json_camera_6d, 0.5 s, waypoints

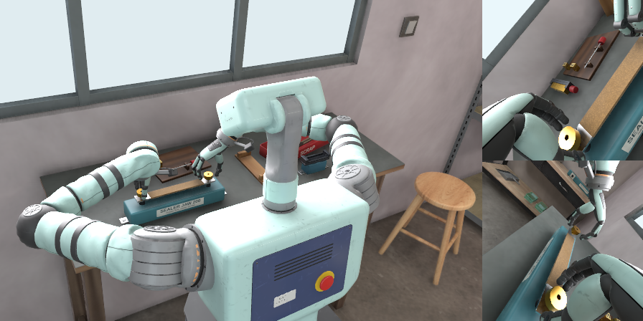R -99 42 1440, -9 83 56, -93 12 -34, 40, tips 13 13 104, 18 65 105, 4 66 105. L -280 87 1343, -10 82 56, 35 56 -75, 40, tips 13 -13 104, 18 -66 106, 3 -66 106. Base. Camera 1787, 9 -83 -56
{"right": {"position": [-0.099, 0.042, 1.440], "rotation": [0.351, 0.550, -0.758, -0.932, 0.124, -0.341], "gripper": 0.040, "thumb": [0.013, 0.013, 0.104], "index": [0.018, 0.065, 0.105], "middle": [0.004, 0.066, 0.105]}, "left": {"position": [-0.280, 0.087, 1.343], "rotation": [0.931, -0.123, 0.343, 0.350, 0.555, -0.754], "gripper": 0.040, "thumb": [0.013, -0.013, 0.104], "index": [0.018, -0.066, 0.106], "middle": [0.003, -0.066, 0.106]}, "base": [0.000, 0.000, 0.000]}

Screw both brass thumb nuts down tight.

{"right": {"position": [-0.110, 0.047, 1.430], "rotation": [0.350, 0.550, -0.758, -0.932, 0.124, -0.341], "gripper": 0.040, "thumb": [0.013, 0.013, 0.105], "index": [0.018, 0.065, 0.105], "middle": [0.004, 0.066, 0.105]}, "left": {"position": [-0.291, 0.079, 1.352], "rotation": [0.932, -0.122, 0.342, 0.350, 0.555, -0.755], "gripper": 0.040, "thumb": [0.013, -0.014, 0.104], "index": [0.018, -0.066, 0.106], "middle": [0.003, -0.066, 0.106]}, "base": [0.000, 0.000, 0.000]}
